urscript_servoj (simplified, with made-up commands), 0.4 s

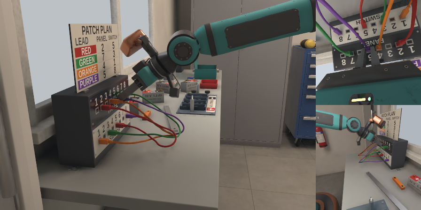R joints 2 -10 114 -8 24 10, 720 -33 152, 78 -8 -62, 11 99 0, 14. Camera 526 750 349, 11 -95 -27, -99 -11 -2
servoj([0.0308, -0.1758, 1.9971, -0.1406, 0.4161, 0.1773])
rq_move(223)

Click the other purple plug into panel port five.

servoj([0.0324, -0.1535, 1.9784, -0.1362, 0.4110, 0.1726])
rq_move(255)
